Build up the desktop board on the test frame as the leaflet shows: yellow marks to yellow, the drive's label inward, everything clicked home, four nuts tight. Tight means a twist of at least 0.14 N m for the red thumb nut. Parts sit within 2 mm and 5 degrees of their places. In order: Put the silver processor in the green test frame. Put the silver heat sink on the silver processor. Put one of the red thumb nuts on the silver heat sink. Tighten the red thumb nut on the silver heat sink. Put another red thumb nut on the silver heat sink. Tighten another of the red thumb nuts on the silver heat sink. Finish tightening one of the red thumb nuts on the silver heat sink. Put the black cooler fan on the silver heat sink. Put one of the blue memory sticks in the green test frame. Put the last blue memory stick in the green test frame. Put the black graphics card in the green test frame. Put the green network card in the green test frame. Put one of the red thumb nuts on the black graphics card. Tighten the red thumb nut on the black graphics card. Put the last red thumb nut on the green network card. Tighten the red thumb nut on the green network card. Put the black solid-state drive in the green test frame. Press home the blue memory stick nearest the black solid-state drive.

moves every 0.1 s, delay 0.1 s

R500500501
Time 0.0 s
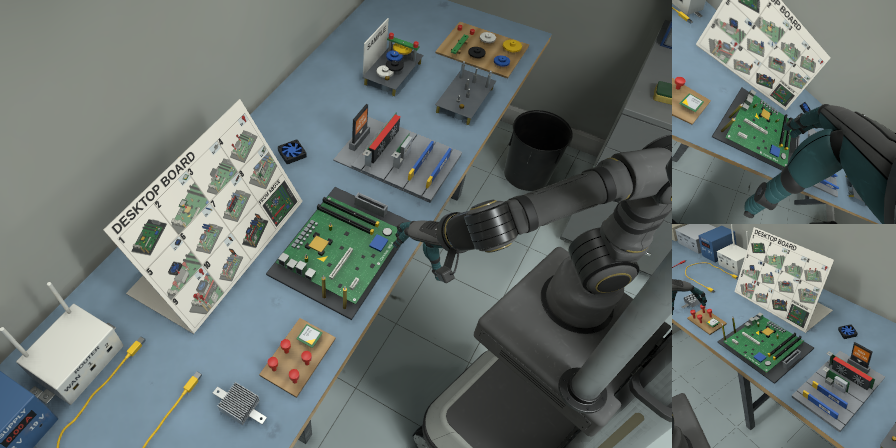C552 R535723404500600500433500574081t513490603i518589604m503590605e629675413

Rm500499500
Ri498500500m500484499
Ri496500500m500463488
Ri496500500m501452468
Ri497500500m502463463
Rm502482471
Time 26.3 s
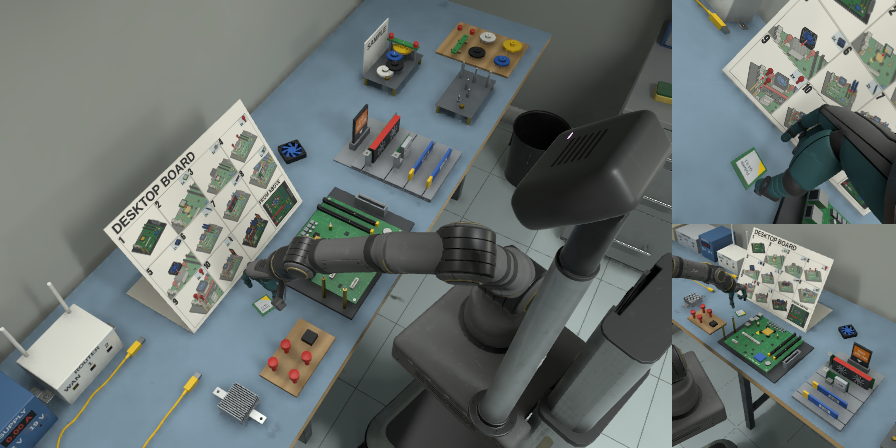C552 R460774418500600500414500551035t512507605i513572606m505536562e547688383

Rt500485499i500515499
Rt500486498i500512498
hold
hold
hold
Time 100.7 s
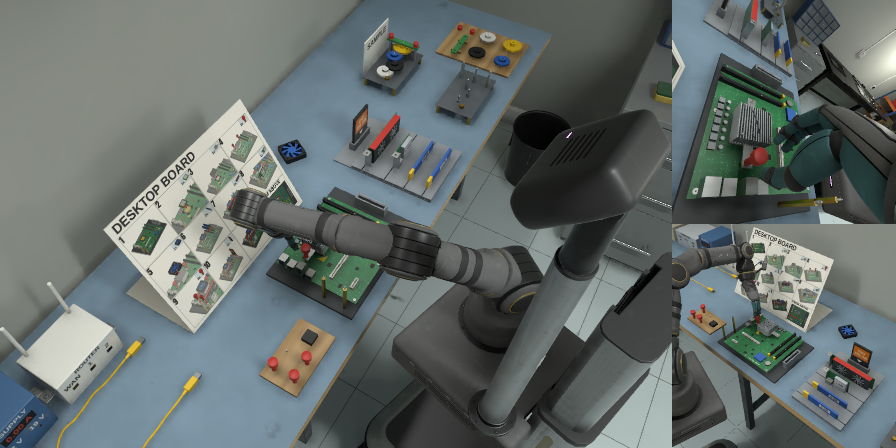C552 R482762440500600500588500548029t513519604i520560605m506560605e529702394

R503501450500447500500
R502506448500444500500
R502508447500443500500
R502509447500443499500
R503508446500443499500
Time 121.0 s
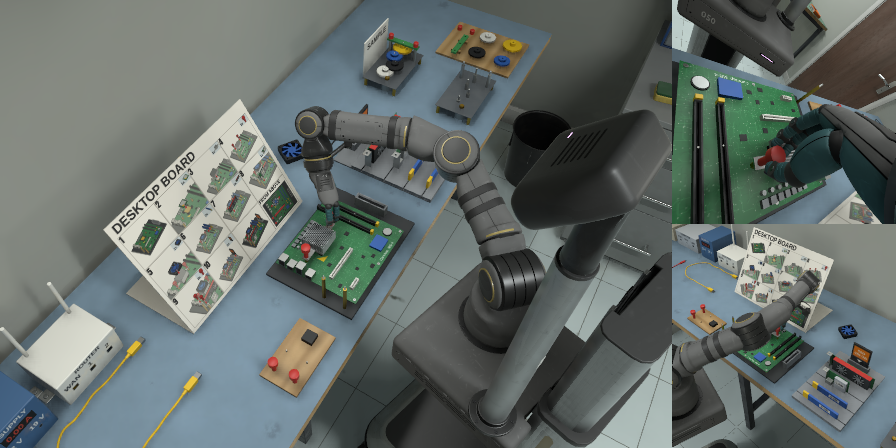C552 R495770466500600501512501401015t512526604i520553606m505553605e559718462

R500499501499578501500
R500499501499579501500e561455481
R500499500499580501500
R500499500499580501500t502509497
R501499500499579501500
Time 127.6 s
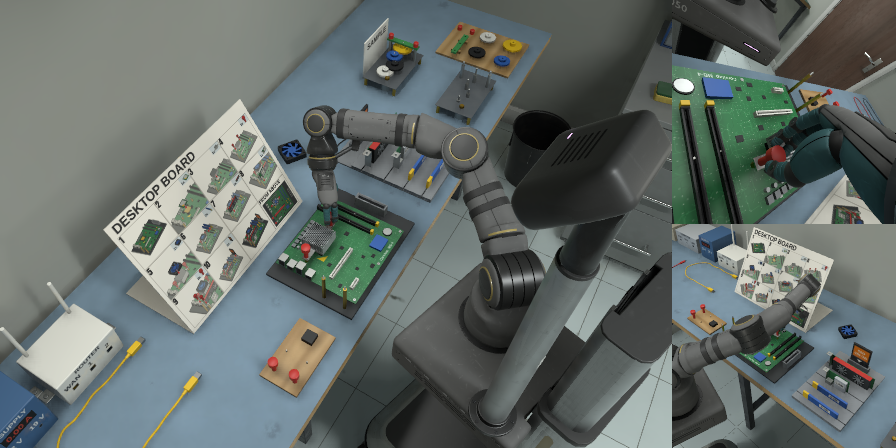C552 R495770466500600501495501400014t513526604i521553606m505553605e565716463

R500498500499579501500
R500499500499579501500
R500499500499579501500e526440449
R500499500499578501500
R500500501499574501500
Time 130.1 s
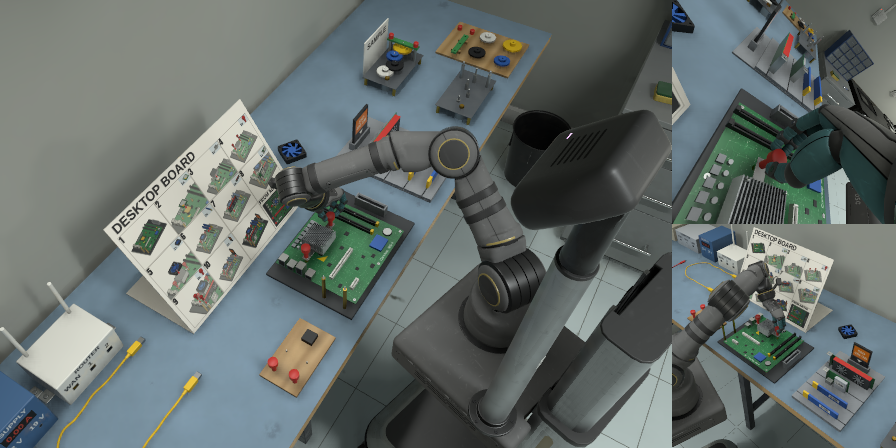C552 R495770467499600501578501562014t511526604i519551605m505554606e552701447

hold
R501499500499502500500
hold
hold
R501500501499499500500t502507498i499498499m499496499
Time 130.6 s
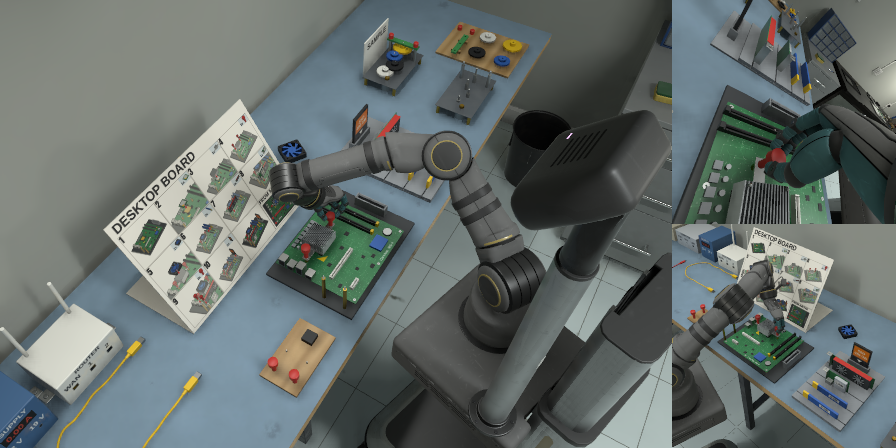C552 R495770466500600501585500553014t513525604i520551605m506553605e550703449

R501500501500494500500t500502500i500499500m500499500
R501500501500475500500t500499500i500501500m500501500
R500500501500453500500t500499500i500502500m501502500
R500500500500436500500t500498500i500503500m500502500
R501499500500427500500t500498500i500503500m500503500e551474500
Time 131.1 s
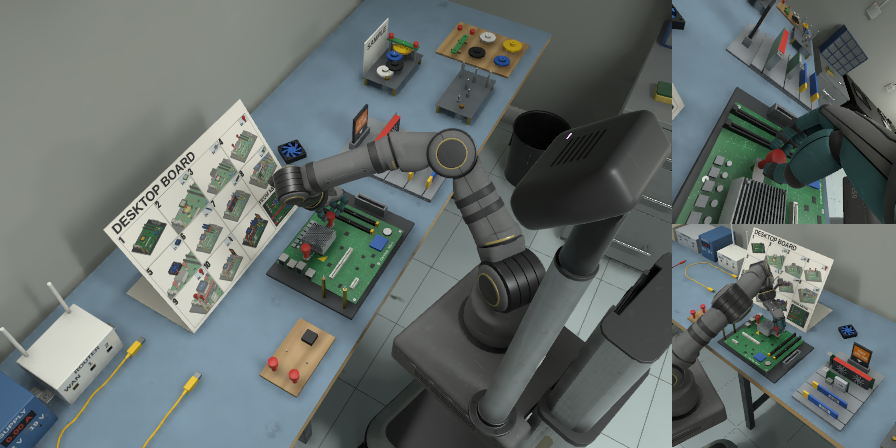C552 R495770467499600500573500569017t513523604i520552605m506555606e553701448

R501499499500423500500t499497500i500503500m500503500
R501499499500421499500
R501500499500421500500t499498499
R501500499501421500500i500501500e569505510
R501500499500421501500t500500499
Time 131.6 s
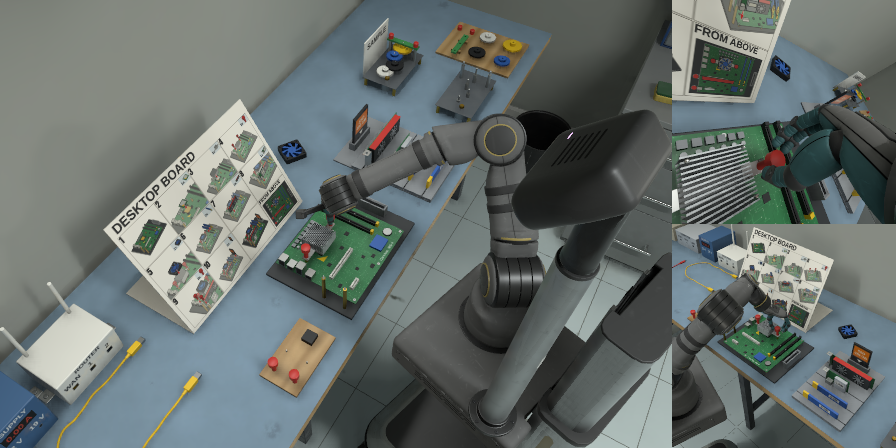C552 R495770467500600499482501598024t512520604i520556605m506558606e574693449

R501498499500421501500t500501500i500502500
R500497501500423502500e553554531
R500496502500425503500
R499497503500426503500m499500500
R499498502499424503500e501566530
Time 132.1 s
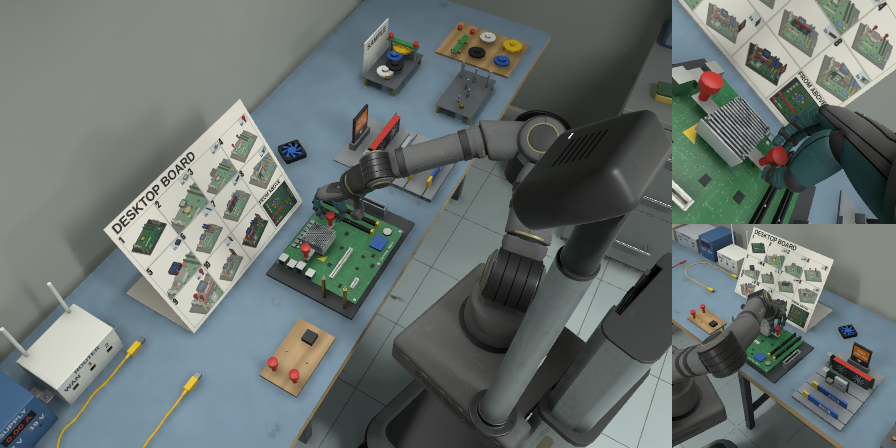C552 R496770466503600499406503535025t512520604i520558605m506558606e596706458

R500500501499423502500e480543522
R500501500499421502500e461520515
R499500499499420502500e445503509
R498499499498420502500e433492502
R498498499498420501500e426492496
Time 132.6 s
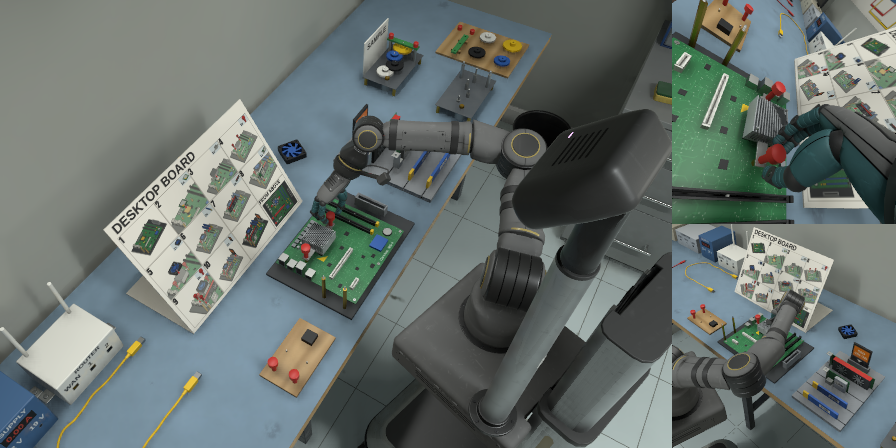C552 R496771467502600501420502439025t512521604i520558605m505558606e590722467

R498497500499421501500e422494490
R499497500499421501500e422498484
R499497500500423500500i500498500m500498500e427498478
R500497499500440499500t500503501i500495500m500494500e445496479
hold
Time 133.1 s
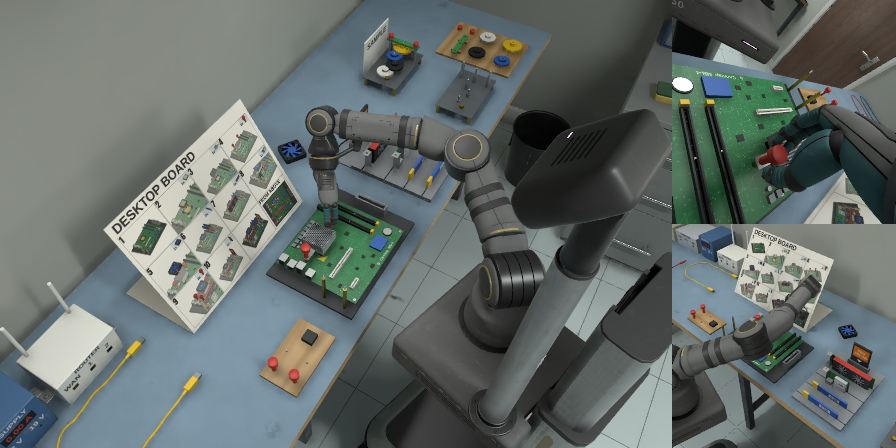C552 R495771467499600500513500401025t512521604i520557605m505558606e562721464

Rt500504501i500495500m500494500
Rt500505500i499500500m500499500
Rt500506500
R500499501500502500500t500502499i499498499m500497499
R500499501500520500500t501505498i500494499m500494498
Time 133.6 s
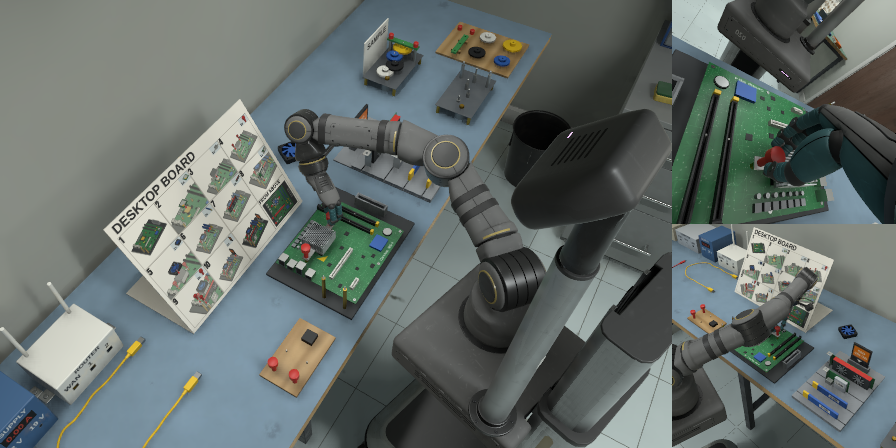C552 R495770466500600500543500410017t512525605i520555606m505554606e554720460

R500499501500542500500t501509497i499492498m500492497
R501499501500562500500t501512497i499492498m500492497e552481511
R501499501500572500500t501511497
R501499501500577501500
R500499501499579501500e564459487
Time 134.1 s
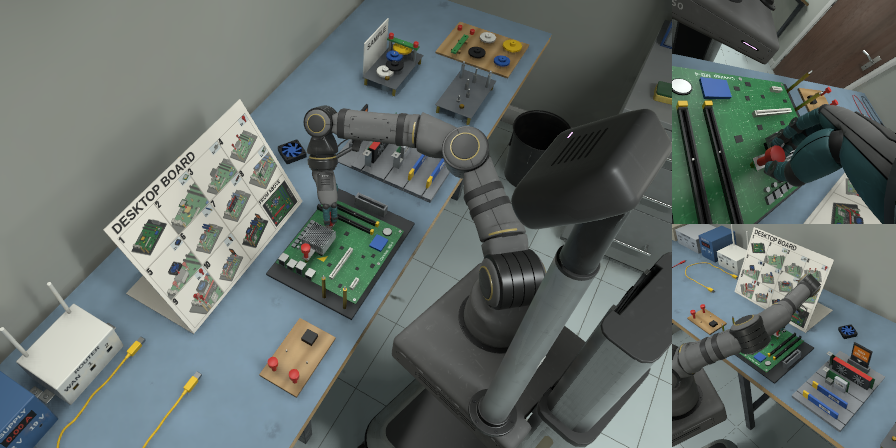C552 R495770466500600501493501400014t512526605i520553606m505552606e566715463

R500499501499580501500
R500499501499580501500
R501499500499579501500
R501499500499578501500
R501500500499573501500
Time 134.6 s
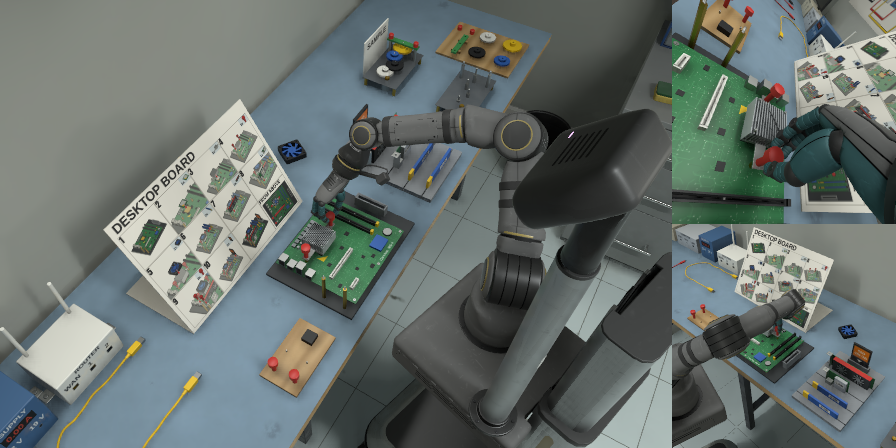C552 R495770466501600501410501456014t513525605i520552605m505551606e586697453

R501501501500567501500
R501501501501560501500
R501499501501548501500
R500498501501538501500
R500498500500530501500e486494472
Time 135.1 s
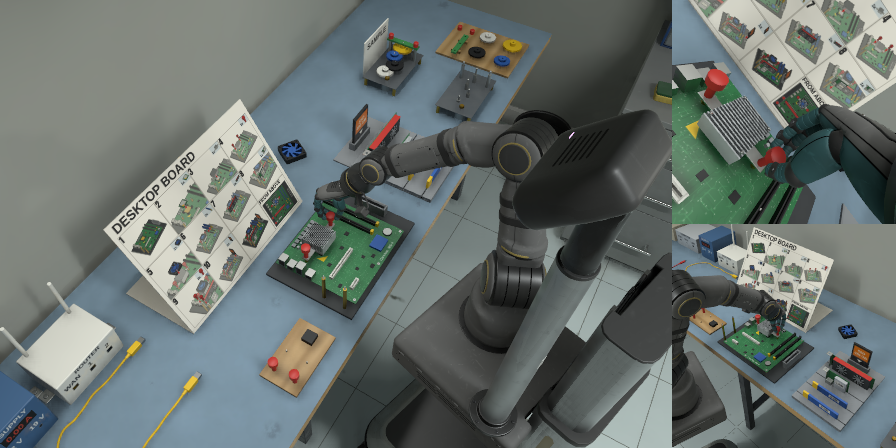C552 R495771466502600500409502541014t511525605i520551605m505551605e575679426

R500498500500526501500
R500498501501524501500e495499492
R500499501501523500500t504512497i499495499m500495498
R500499501501530499500
R500499501501543499500e490504510
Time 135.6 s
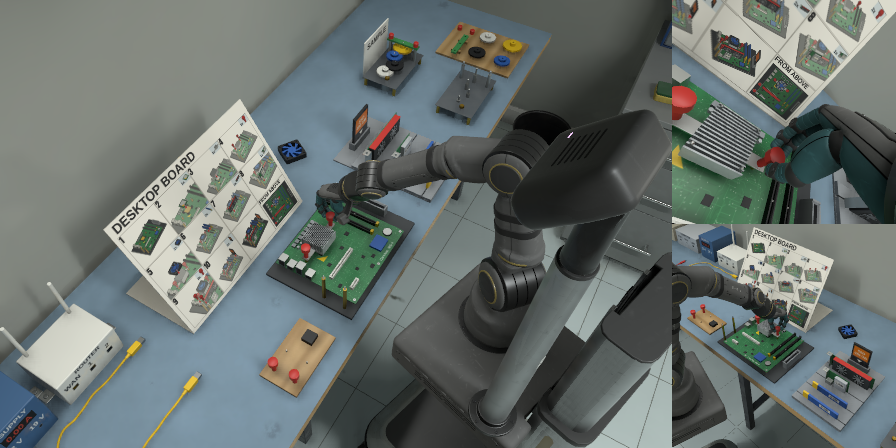C552 R495770466500600499429501571014t511525605i520552605m505551606e571677418

R499499501501557499500e485510525
R499499501502568500500e478519543
R498498501502574500500e471531556
R498498502502577500500e465543564
R498498502502579500500e462554564
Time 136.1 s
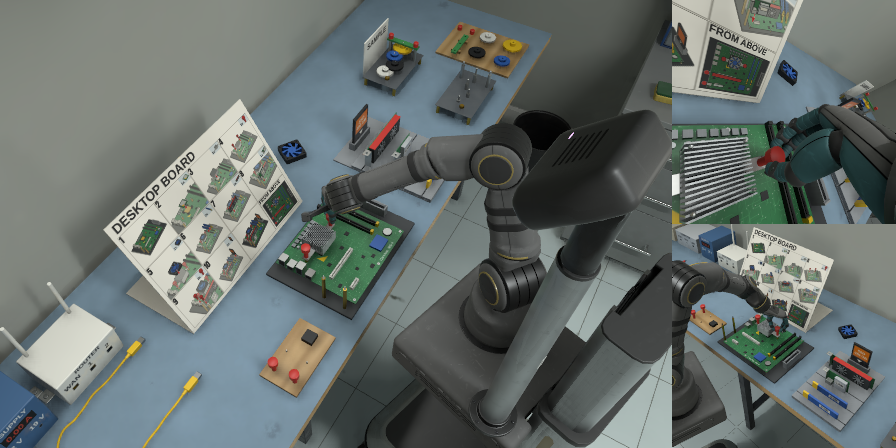C552 R496770466500600498493502600014t511526605i520552606m505552606e565681428

R499499501501579499500e460560556
R500499501501572499500t507513496e464559544
R501500501500551498500
R501500501500529498500m499491496
hold
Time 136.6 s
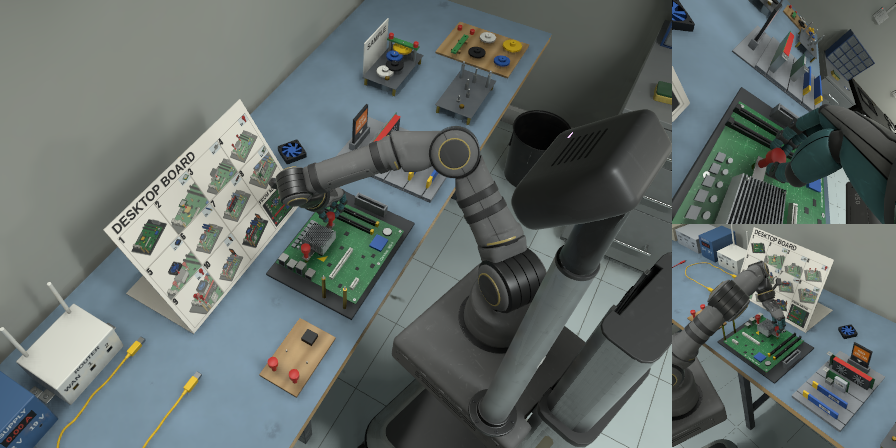C552 R495770466498600500578501562014t510526604i520551606m505553606e552700447

hold
hold
hold
Rt503508498i499497499m500495498
R500500501500495500500t501502500i500499500m500499500
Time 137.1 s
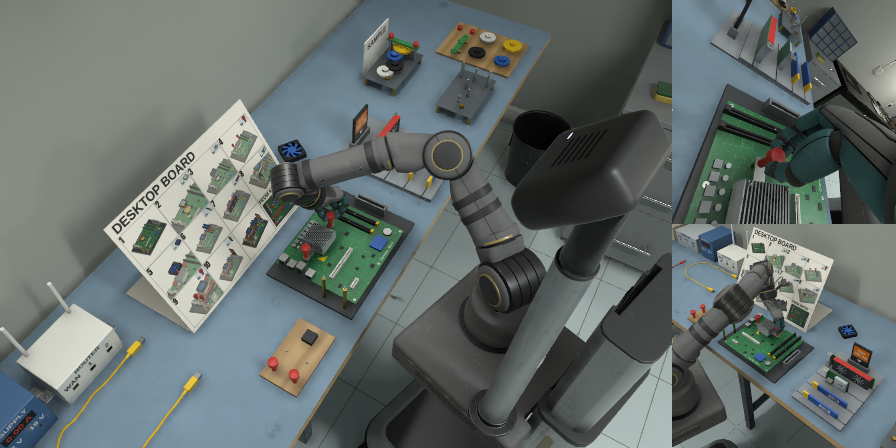C552 R495770466499600500585500553014t512526604i520552606m505552606e550703449

R500500501500477500500t500499500i500501500m500501500
R500500501500456500500t500499500i500501500m500501500
R501499501500439499500t500498500i500502500m500502500
R501499501500431499500t500498500i500503500m500502500e547475500
R501499500500428499500t500495500i500506500m500505500
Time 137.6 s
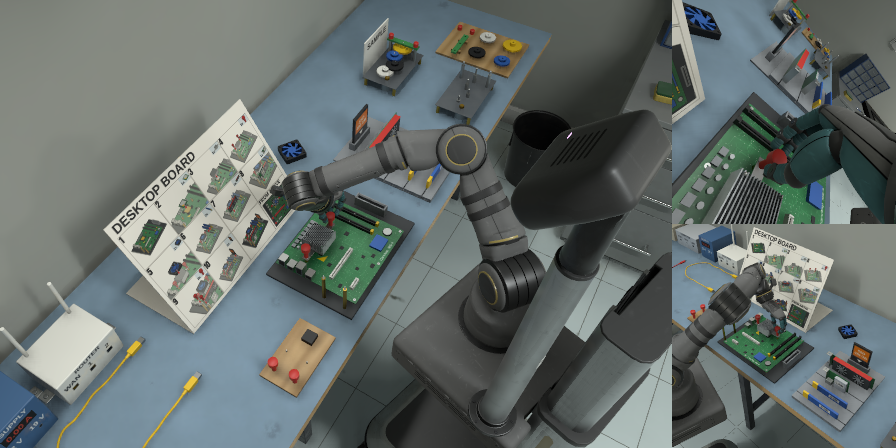C552 R495770467499600500554501584019t512523605i520553606m504555606e556699448

R501500500500426500500t501496499m500504499
R501500499500426500500m501502499
R501500499500426500500t501500500i500501500e565500507
R501499499501426500500
R501499500500426501500
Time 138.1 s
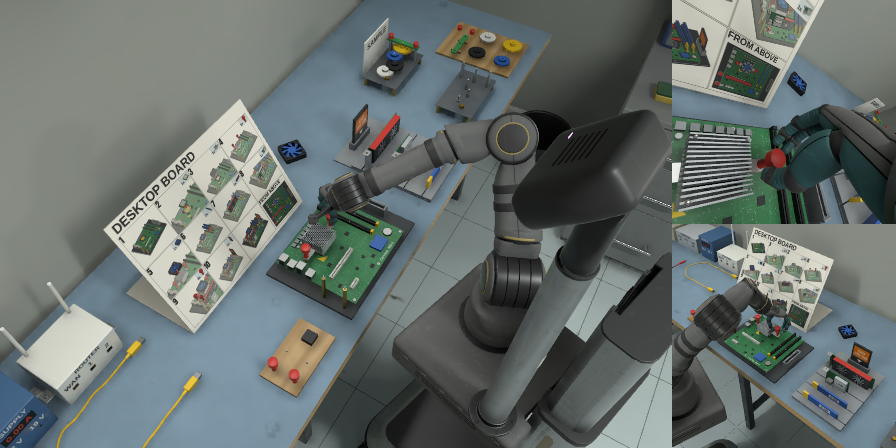C552 R495771466501600499460502592027t513519604i520559606m505558605e577692449

R501498501500426502500t500501500e556543527
R500497502500427502500t500501500
R500497503500427503500
R500498503500427502500e513567532
R500500502499426502500e493551525
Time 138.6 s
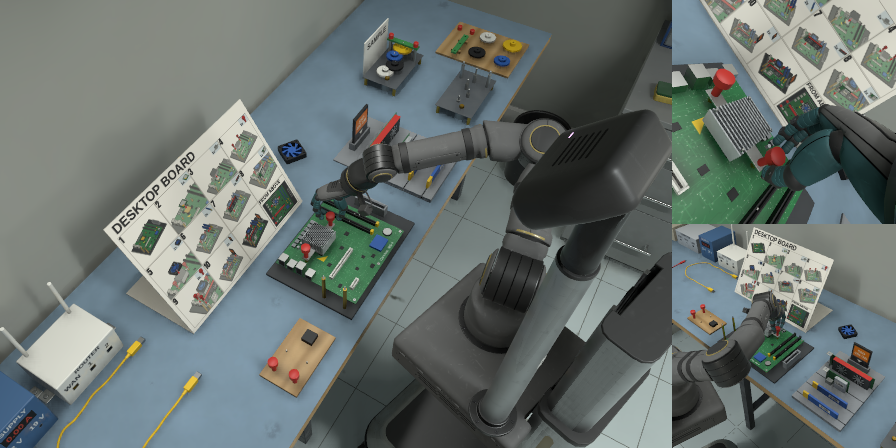C552 R496770466502600500402502519026t513520605i520559606m505558605e597708459

R499500501499429502500t500503500i500495500m500497500e477529517
R498499499498447502500t500505500i500493500m500495500e476512510
Rt500505500i500493500m500495500
Rt500505500i500498499m500495500
Rt499500500m500495500e497496499
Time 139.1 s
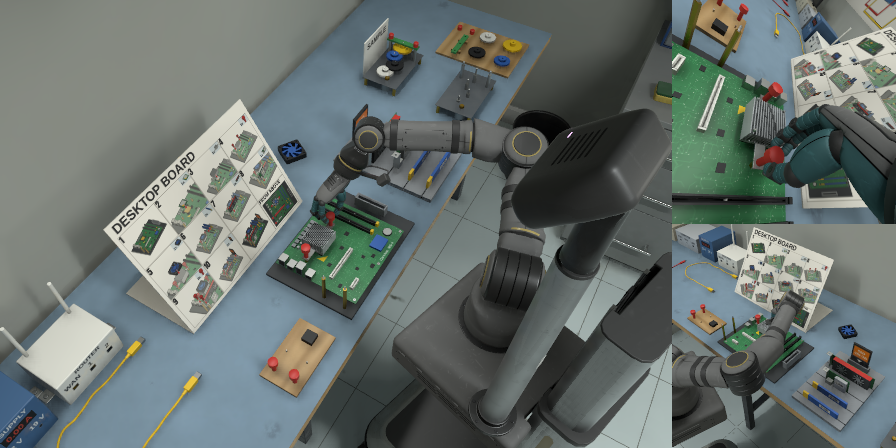C552 R495770466501600500414500449017t513524605i521553606m505554605e593720465

Rm500495500
R500500501500504500500t500504499i499495499m500499499e502488495
R500500501501523500500t501509498i499493499m500498498
R500500501501545500500i499495499
R501500501500561500500
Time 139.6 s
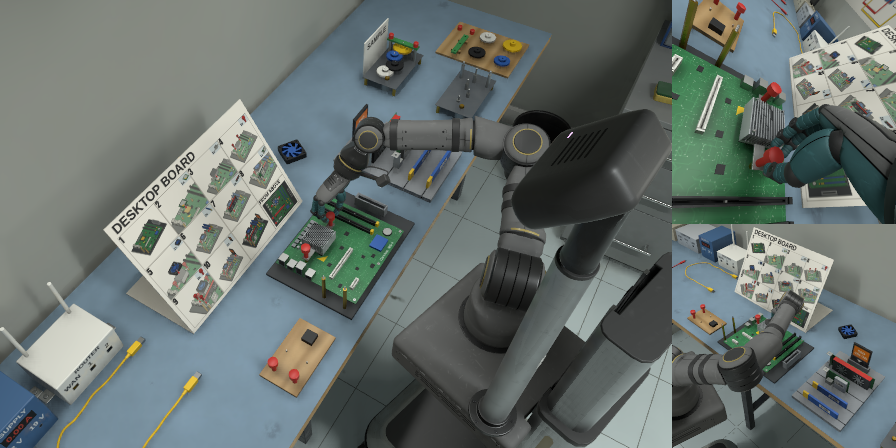C552 R495770466501600500410501456015t513524605i521552605m506552605e592717464

R501500500500567501500t501509498i499495499m500497499
R501501500500568501500t502510497e465412420
R501502500500567500500t502509498
R501501500500566501500t503509498
R500499500500565502500t504510497i498494498e446467427
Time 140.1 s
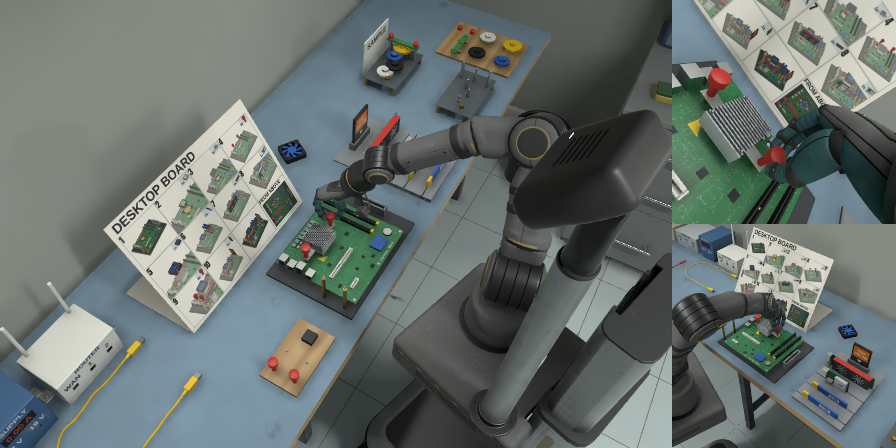C552 R496771466503600499409503541014t510525604i521552606m506552605e586686441

R500495501502566502500t505510497m499495498e464488463
R499494502502569502500t505510497i498493498m499494498e476505504
R499494502503573501500e476519536
R498495502503575501500e471533555
R499495502503571500500e467542558
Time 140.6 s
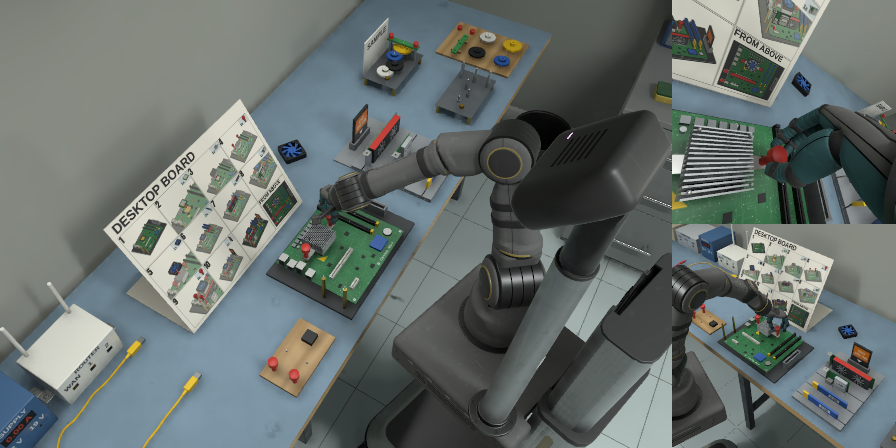C552 R496771466501600498475503597014t511525604i520552606m505552605e570680428

R499496501502552500500e473536544
R500497500502531499500
hold
Rt507512497i499495498m500496498
hold
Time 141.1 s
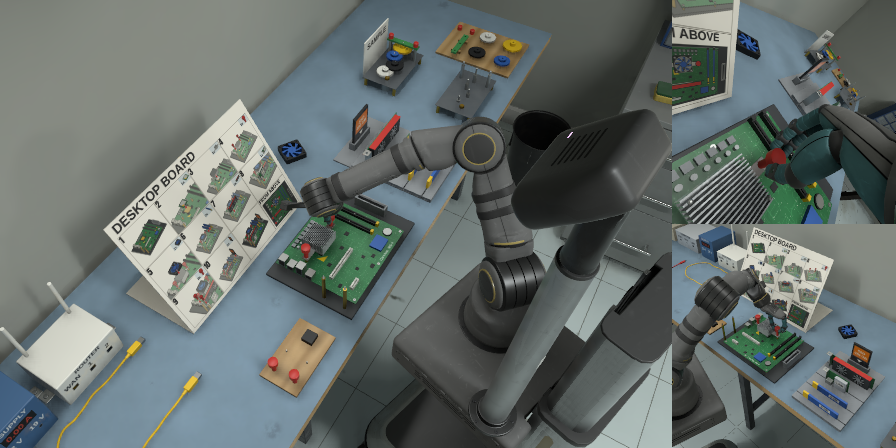C552 R495770466499600500530500595014t510524604i520551606m505552605e562691443

hold
R501499500499499500500t503509498i499496499m500496499
R500499500499494500500t500502500i500499500m500499500
R500499500500475500500t499499500i500501500m500501500
R500499500500454500500t499498500i500501500
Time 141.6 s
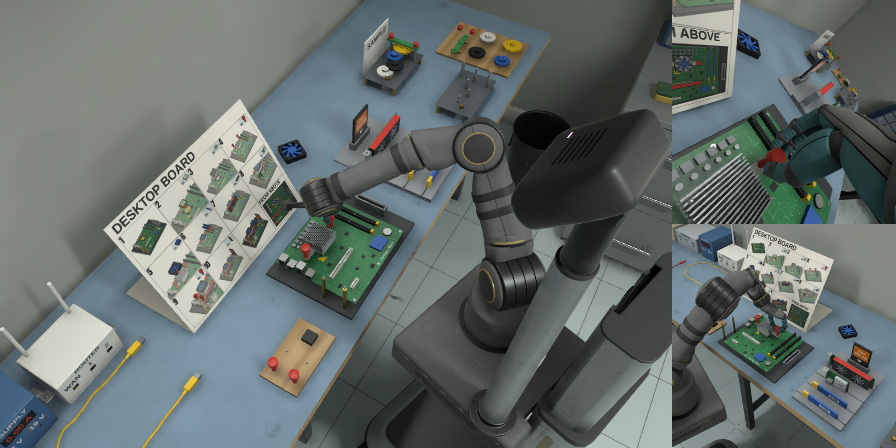C552 R495770466500600500527500596016t513524605i520552606m505553606e562691444

R501499500500436500500t499498500i500502500m500502500
R502500500500428500500t500497500i500503500m500502500
R502500499500424500500t500496500i500504500m500504500e561502508
R501500499500426500500
R500498500501445501500t500499500i500504500
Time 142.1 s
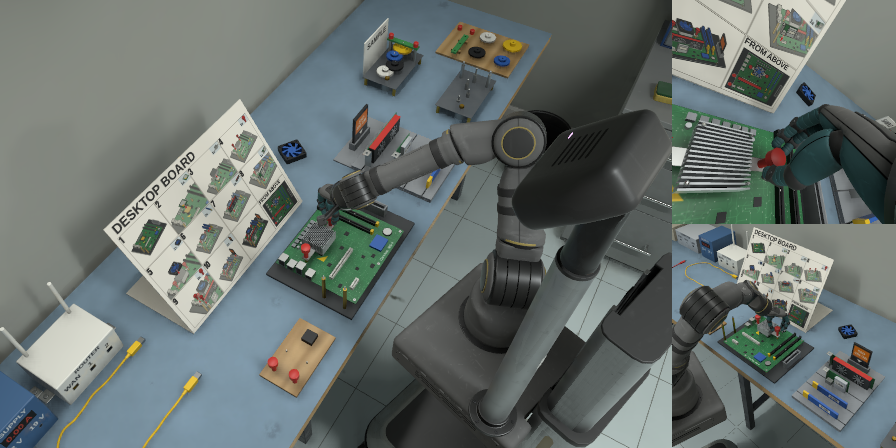C552 R495771466501600499447502585024t512520605i520555606m505556606e579687442

R500497501501467502500t500501500
hold
Rt501505500i500496500m500496500
Rt501507500i500494500m500494500
Ri500494500
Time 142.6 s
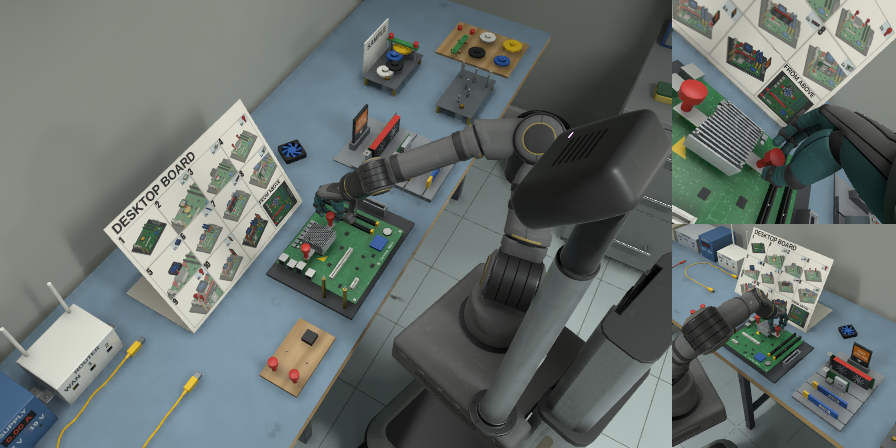C552 R495770466500600500419500559022t512522605i520557606m505556606e590692447

Rt500506500i500493500m500494500
Rt500501499i500493499m500499499
Rt500508498i499496499m500496498
Rt502519493i498492496m500491495
Rt503529489i497488495m499487494
R500500501500501500500t503523491i498490496m500490495
R500500501500510500500t502522492
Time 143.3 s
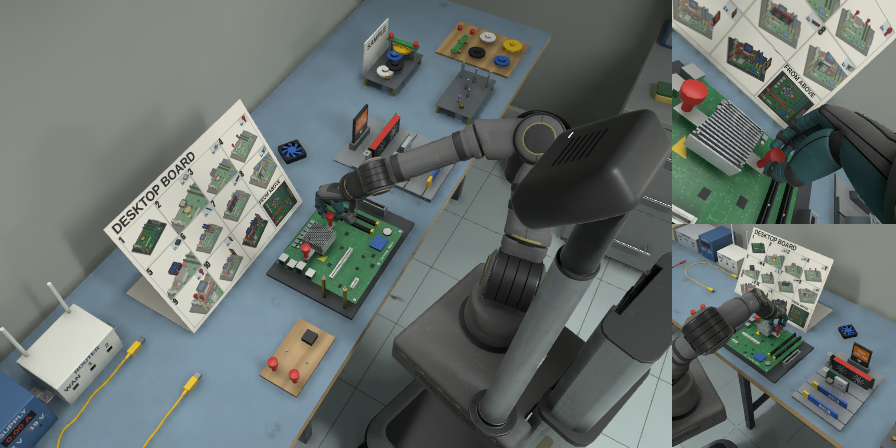C552 R495770466500600500419500559013t513525605i520551605m505552605e590692447

R500500501500520500500
R500500500500528500500t502523491m499489495
R500500501500532500500
R500499501500533500500t505524491i498489496
R500499501500534500500m499488495
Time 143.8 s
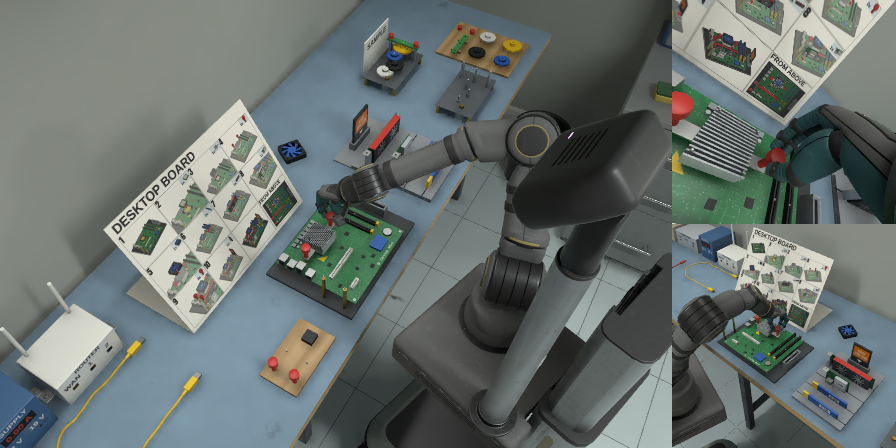C552 R495770466500600500435500576013t510526604i520551605m505552605e584688443

R500499501500534500500t507527489i498488495m499486494
R501500501501534500500t508530486i497487494m500485493
R501500501501533500500m500485493
R501499501501533500500i497487495
R500499501500533500500
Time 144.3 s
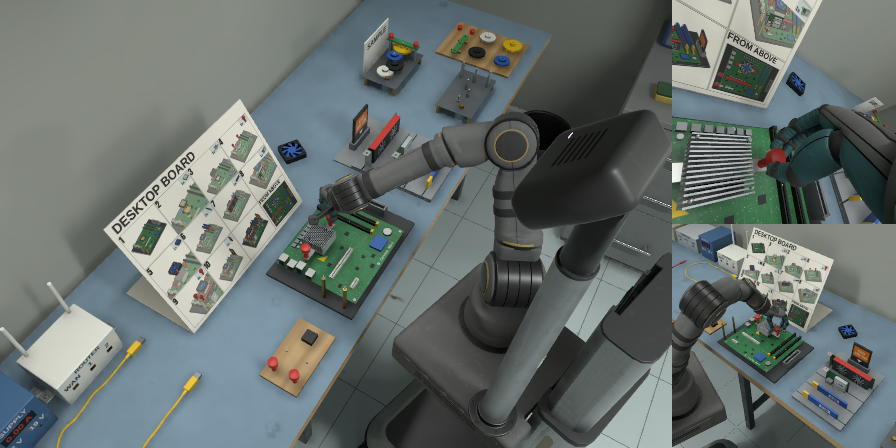C552 R495770466500600500475500597012t510526604i520550605m506552605e574686441

R501500501500534500500
R501500501500534500500
R501500501500532500500t509529487
R501500501500524499500
hold
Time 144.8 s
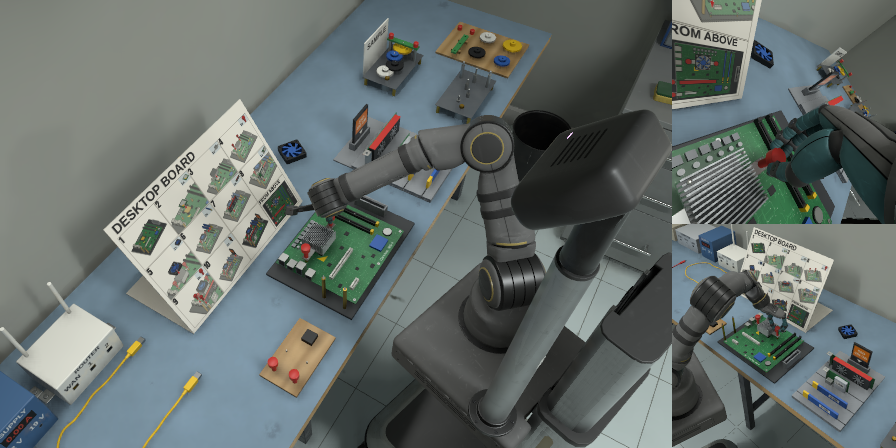C552 R495770466500600500518500598012t510527604i520550605m505552605e564690442

hold
Rt510529486
hold
hold
R501499500500499501500t505516495i498493498m500492497
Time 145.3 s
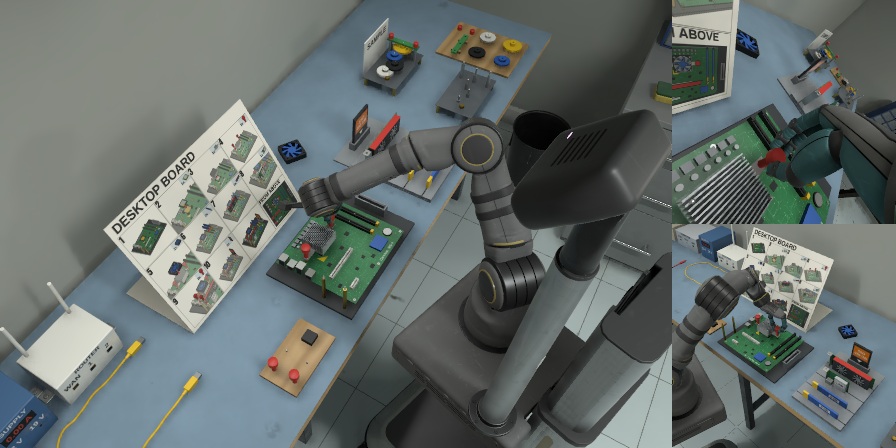C552 R495770466500600500530500595012t510526604i520550605m505552605e561691443

R501499500500495501500t499500500i500499500m500499500
R501499501499480500500t500499500i500501500m500501500
R501500501499463500500t500499500i500501500m500502500
R501500500500449500500t500499500i500502500m500502500
R501500500500441500500t500498500i500503500m500503500
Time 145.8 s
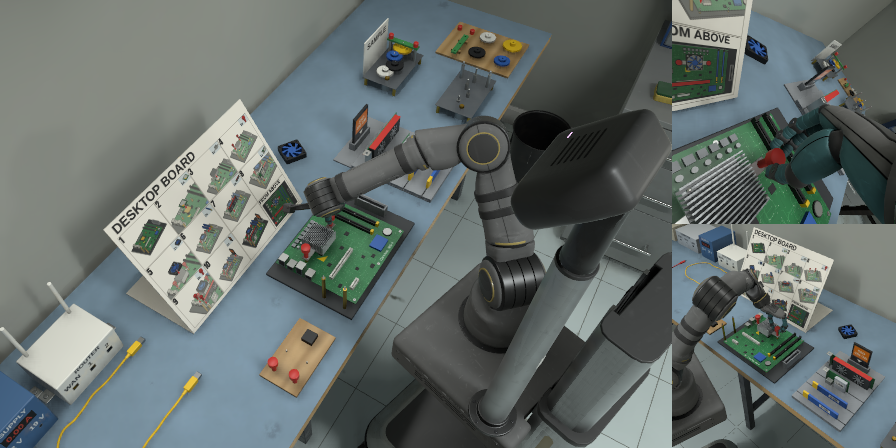C552 R495770466500600500515500599016t510524605i521552606m505554606e565689442

R501500500500438500500t501495500i500506500m500505500
R500499500500440500500t502496500m500503500e547501506
R500499500501455501500t502498500
R500498500501473501500
Rt501501500
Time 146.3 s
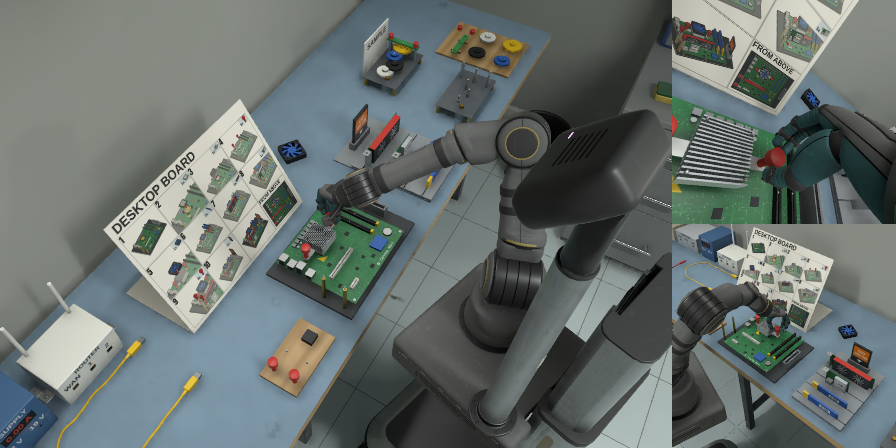C552 R495770466501600499444501583026t512519605i521558606m505558606e581687442

Rt501505500i499496500m500496500
Rt501507500i499494500m500494500
R500500500i500494500
Ri500494500m500494500
Rt500500499i500494499m500494499
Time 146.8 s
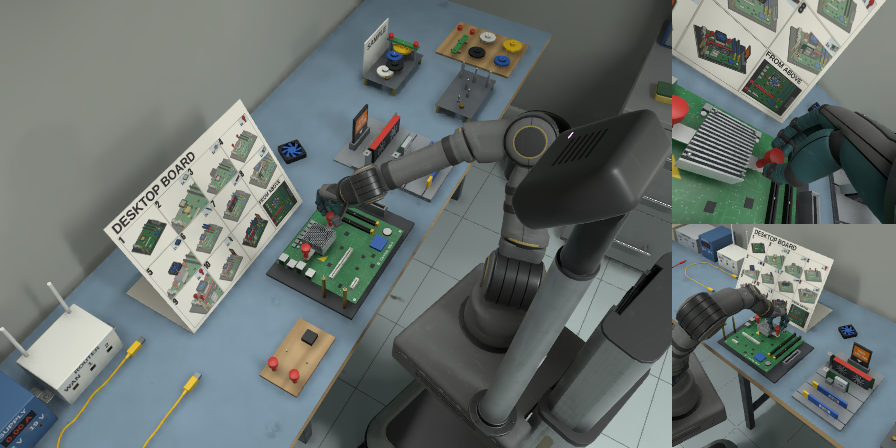C552 R495770466500600500435500576017t513524605i520553606m505553606e584687443

Rt501508498i499496499m500496498
Rt502520493i498492496m500492495
Rt503530488i498488495m499488493
R500500500500501500500t504531486i498486494m499487493
R500499501500509500500t504529487
R500499501500519500500
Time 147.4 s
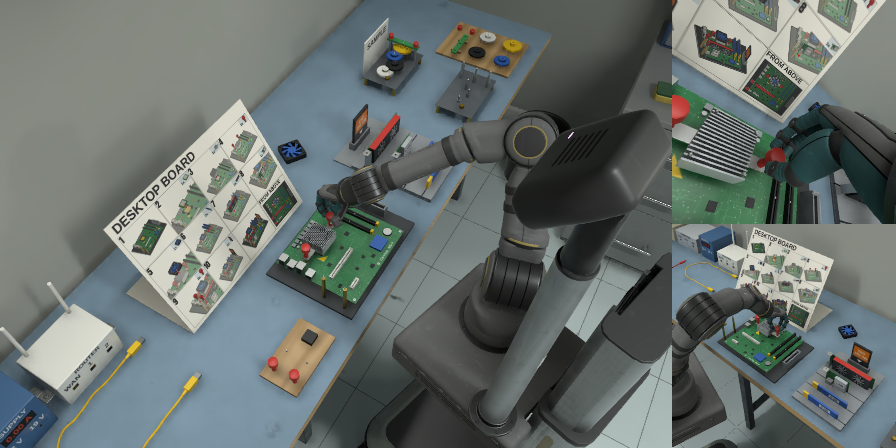C552 R495770466500600500436500577012t512526604i521551605m504551605e584687443

R500499501500526500500m501486493
R500499501500530500500
R500499501500531500500
R499500501500532500500
R499500501500532500500
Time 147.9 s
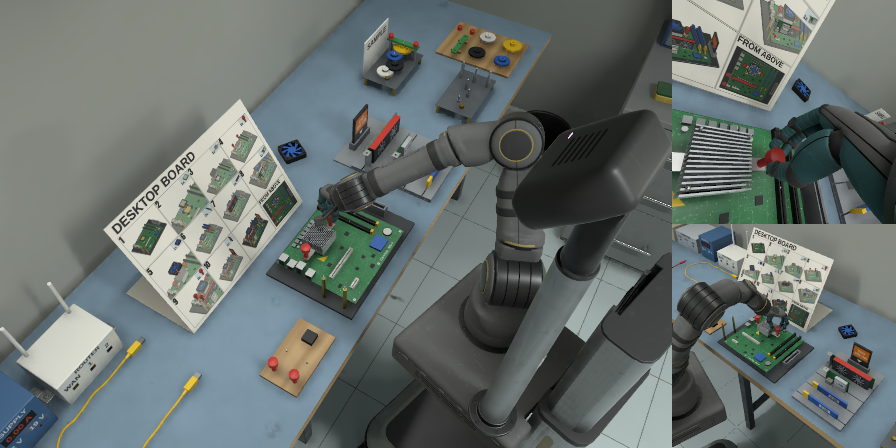C552 R495770466500600500466500594012t510526604i522550605m507553605e577686440

R500499501500532500500
R500499501500531500500t510528487
R500499501500531500500
R501499501500531500500
R500499500500530500500
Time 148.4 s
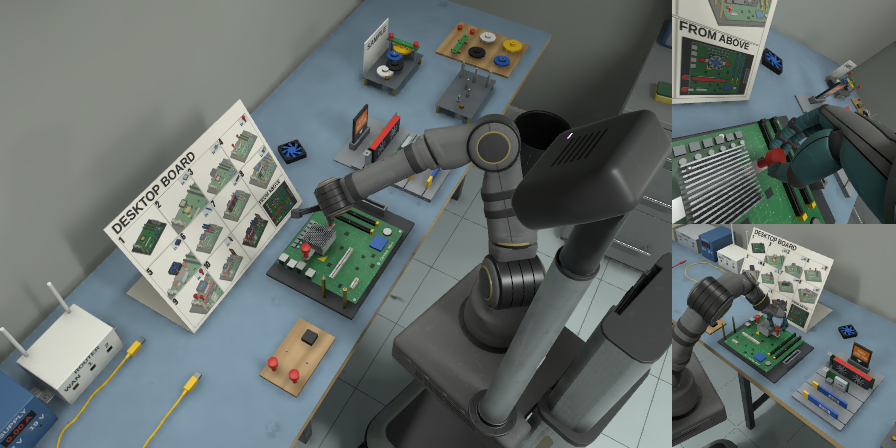C552 R495770466500600500507500600012t509526604i521549605m507553605e568688441

R500499500500523500500t512529487i496488495m497484492
hold
hold
hold
hold
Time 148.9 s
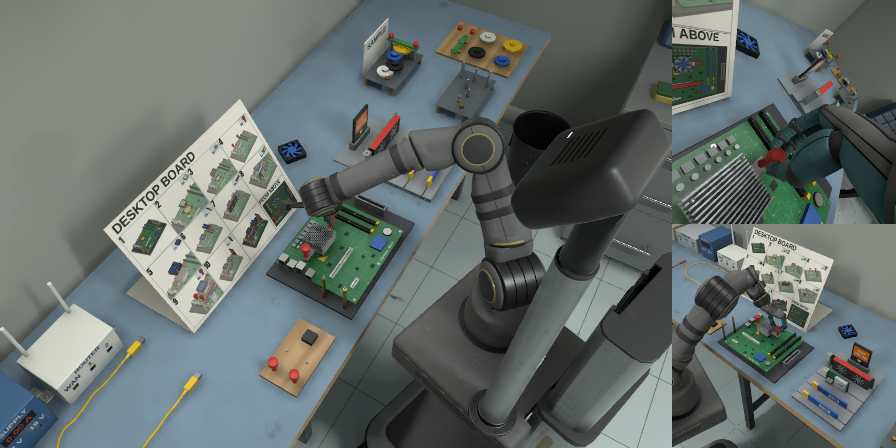C552 R495770466500600500530500595012t511527604i521550605m505552605e562691443

hold
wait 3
Rt511529487i497486494
hold
hold
R500499501500499500500t505515495i498492498m500492497
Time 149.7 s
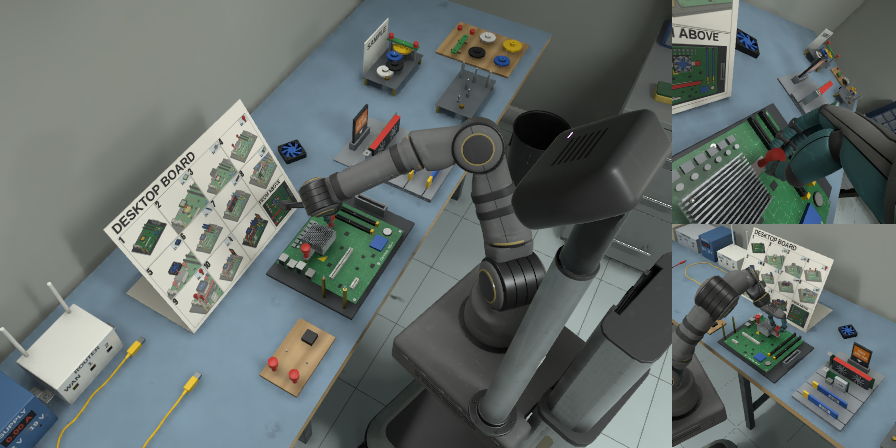C552 R495770466500600500530500595012t512527604i521551605m504552605e561691443

R500499501500495500500t499500500i500499500m500500501
R500499501500480500500t499499500i500501500m500501500
R500499501500463500500t500499500m500502500
R500499500500449500500t500499499i500502499m500502499
R501500500500442500500t500498499i500503499m500503499
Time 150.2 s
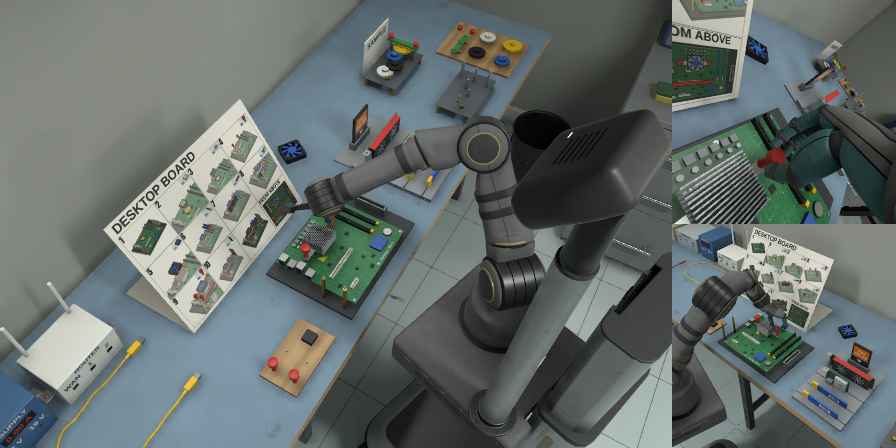C552 R495770466500600500515500599017t511524605i521552605m504554606e565689442

R501500500500439500500t501495499i500505500m500505499
R502500500500441500500t501496500m501503500
R501499500500456500500i499503501
R501499500501474501500t501500500
Rt501501500
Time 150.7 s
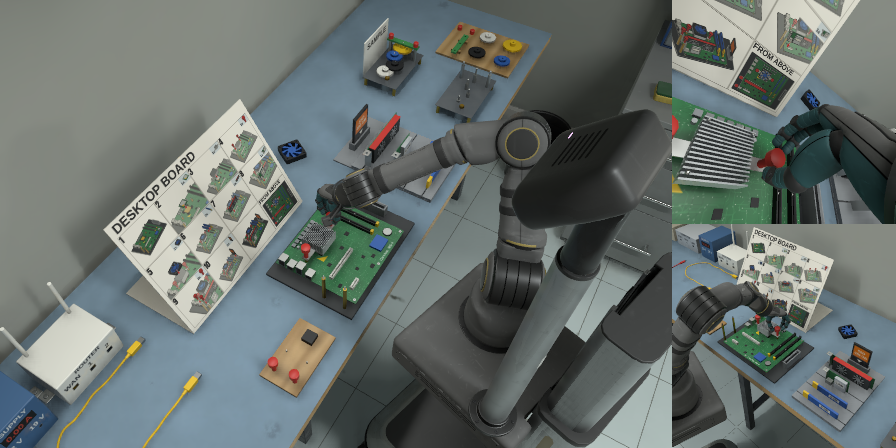C552 R495770466501600500443501582026t512519604i521557605m505558605e581686441

R500499501500496501500t501503500i500497500m500498500
Rt500504501i500494500m500495500
hold
Rt500504500i500494500m500495500
R500500500t500505500i500494500m500495500
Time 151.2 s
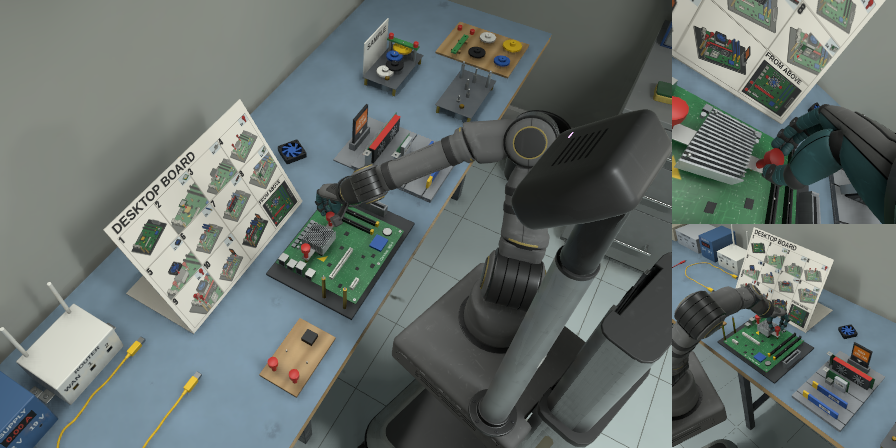C552 R495770466500600500435500576019t513522605i520553606m505555605e584687442

Rt500501500i500499500m500495500
Rt500507499i499496499m500498499
Rt502518494i498491496m500493496
Rt503528488i497486494m499488493
Rt503525489m499489494
R500500501500501500500t503526489i498485494m499487494
R500500501500509500500
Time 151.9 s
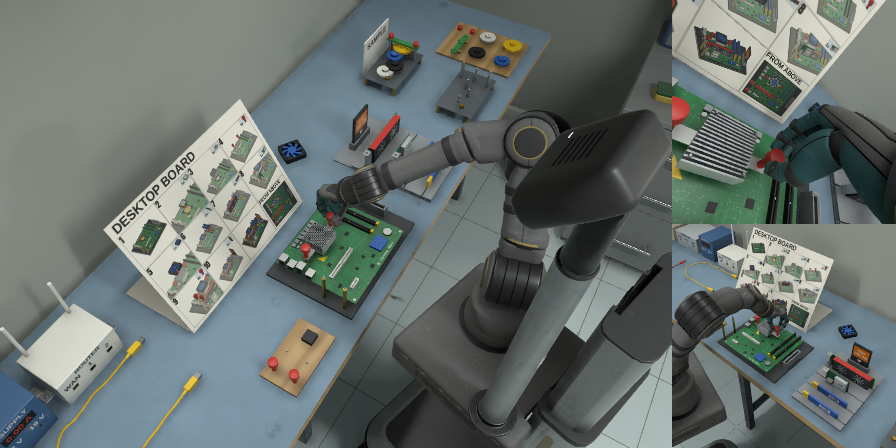C552 R495770466500600500435500576013t513526604i519551605m505552605e584687442

R500499501500519500500
R500499501500526499500t503527489
R500499500500530500500
R500500500500531500500t504521493i496490497m500490496
R500500501500532500500t506521493
